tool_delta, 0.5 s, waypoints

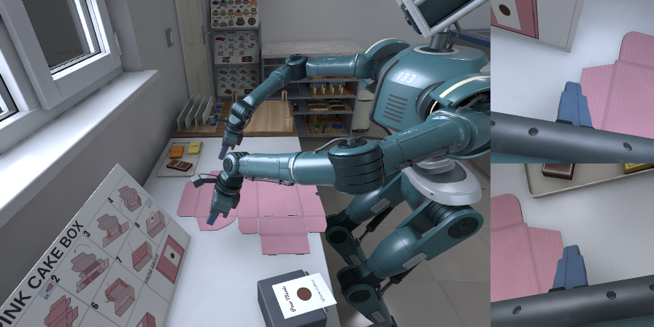R -117 582 964, -42 91 1, 1 -1 100, 0. L -122 578 605, -42 91 1, 2 0 100, 0. Base. Camera 641, -2 54 84, 100 4 0

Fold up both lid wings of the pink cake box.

R495497544500503499500 L493502544500504500500 B500500500
